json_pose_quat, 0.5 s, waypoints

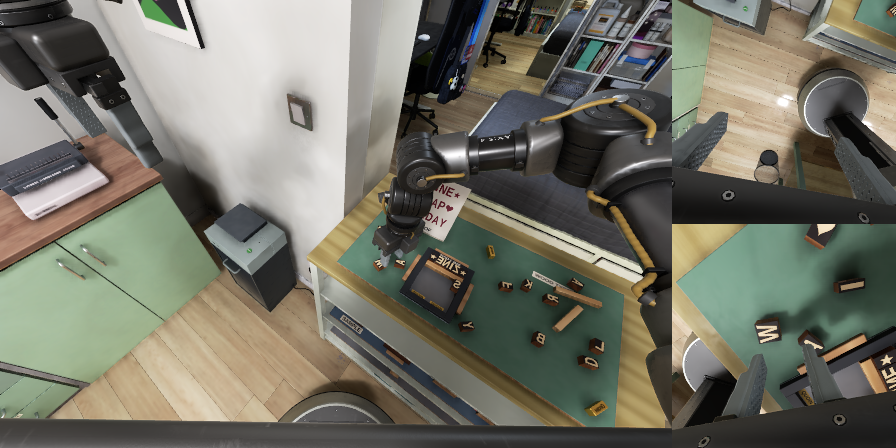R 489 -134 69, -1 0 -100, 56 -83 -1, 37. L 410 271 449, 0 0 -100, -52 -86 0, 110. Camera 127 2 632, 64 1 -77, 1 -100 0
{"right": {"position": [0.489, -0.134, 0.069], "rotation": [0.001, -0.956, -0.292, 0.005], "gripper": 0.037}, "left": {"position": [0.410, 0.271, 0.449], "rotation": [0.001, -0.964, 0.268, -0.001], "gripper": 0.110}}

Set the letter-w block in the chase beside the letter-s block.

{"right": {"position": [0.497, -0.112, 0.054], "rotation": [0.000, -0.963, -0.268, 0.000]}, "left": {"position": [0.410, 0.270, 0.449]}}
